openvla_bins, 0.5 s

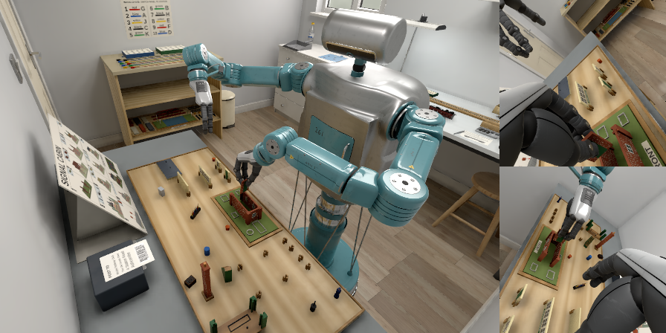R -150 -154 958, -4 81 59, 23 58 -78, 96, tips 15 -12 123, 21 106 124, 4 106 125. L -10 45 857, -13 82 55, 69 48 -55, 0, tips 15 -40 124, 21 -54 125, 4 -53 126. Base. Camera 680, 4 -81 -59

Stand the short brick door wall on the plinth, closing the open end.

128 128 128 128 128 128 255 128 128 128 128 128 128 128 128 128 110 124 151 127 153 150 0 127 128 127 128 128 128 128 128 128 128 128 128
